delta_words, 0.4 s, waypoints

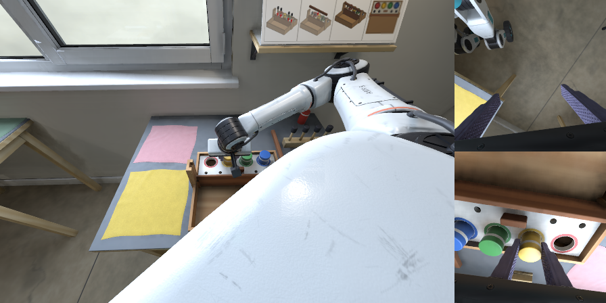R 5 481 371, -1 91 42, -100 0 -4, 42. L -457 288 -124, 0 100 0, -74 0 -67, 128. Base. Head -42 50. Camera 550, 0 77 64, 100 0 0

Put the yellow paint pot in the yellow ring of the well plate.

R down 4 near 1 tipaway 0 close 6 L right 0 B500500500
